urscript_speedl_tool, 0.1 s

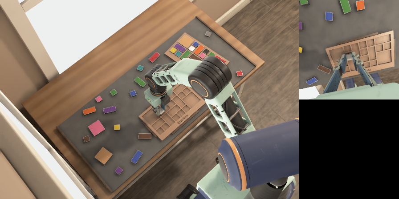R -53 1495 666, 0 100 0, 75 0 66, 23. Base. Camera 1547, -6 90 43, 100 7 0

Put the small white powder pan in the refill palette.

speedl(in_tool([0.000, 0.000, 0.000, 0.00, 0.00, 0.00]), a=5)
rq_move(223)
set_base([0.000, 0.000, 0.00])
